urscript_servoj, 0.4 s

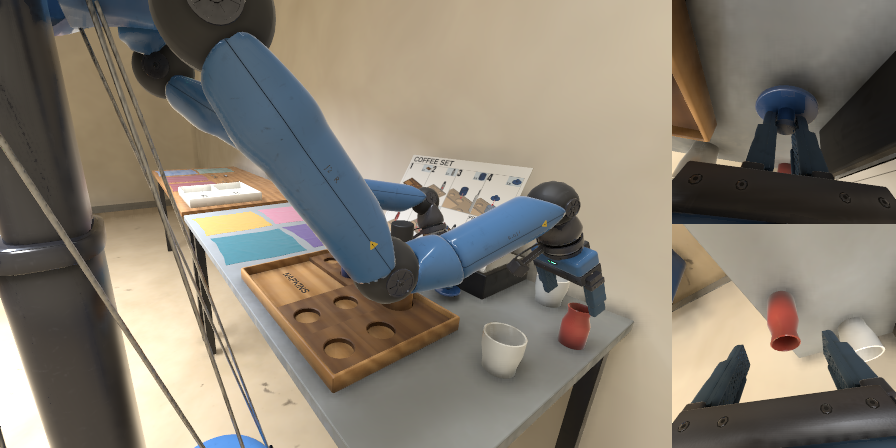R joints 14 28 83 0 -81 1, 687 -370 920, 48 -13 -87, 26 97 0, 82. L joints -22 49 33 26 -70 -69, 651 -118 846, 4 -47 -88, 100 9 0, 20. Torso joints 672. Base. Camera -14 -579 1233, 53 80 -30, 84 -55 2
servoj([0.2457, 0.4945, 1.4436, -0.0072, -1.4156, 0.0147]) # right
rq_move(32) # right
servoj([-0.3881, 0.8550, 0.5721, 0.4596, -1.2274, -1.2080]) # left
rq_move(199) # left
set_torso([0.672])
set_base([0.000, 0.000, 0.0000])

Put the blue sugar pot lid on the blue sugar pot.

servoj([0.2453, 0.4942, 1.4445, -0.0076, -1.4159, 0.0150]) # right
servoj([-0.3310, 0.6564, 1.0784, 0.4122, -1.4755, -1.0091]) # left
rq_move(214) # left
